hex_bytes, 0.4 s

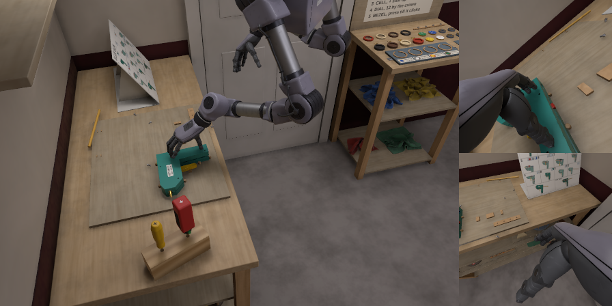R 46 796 1396, 11 82 -56, -83 39 41, 96, tips 15 -12 123, 26 105 124, 5 106 125, -16 106 122, -40 102 103. L -196 912 1014, -8 100 -2, 97 8 22, 96, tips 15 10 124, 26 -102 125, 5 -102 125, -16 -103 121, -39 -99 105. Base. Camera 1846, -2 68 73, 100 4 0

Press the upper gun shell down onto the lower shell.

800800800800800800000800800800800800800800800800800800800800800800819805809800800800000800800800800800800800800800800800800800800800800800800
